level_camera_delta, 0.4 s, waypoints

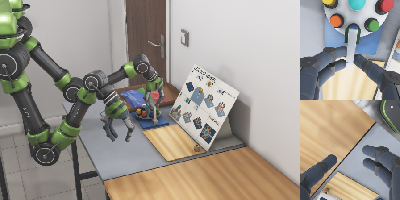R -128 760 1388, 9 100 3, -89 7 45, 40, tips 0 -29 145, 12 27 146, -12 28 147. L 0 862 1894, -5 100 -1, 92 5 39, 7, tips 0 12 145, 12 -12 146, -12 -12 146. Base. Camera 972, -1 40 92, 100 2 0

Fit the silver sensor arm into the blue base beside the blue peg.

R500500500500500500499t500500500i500499500m500500500 L499504500500500500493t500489496i500509497m500509496 B500500500
